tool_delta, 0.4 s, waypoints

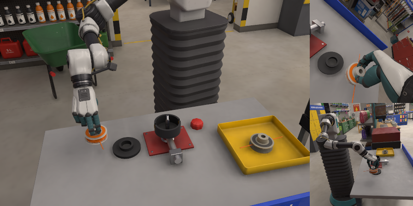R -215 531 646, 0 100 -1, 23 -1 -97, 24, tips 15 25 124, 25 63 126, 6 65 125, -10 41 57, -22 41 51. Base. Camera 638, -2 56 83, 100 3 0

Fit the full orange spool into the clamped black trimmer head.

R553503480500500466485t503525492i497487496m499489496r500502499l500500500 B500500500
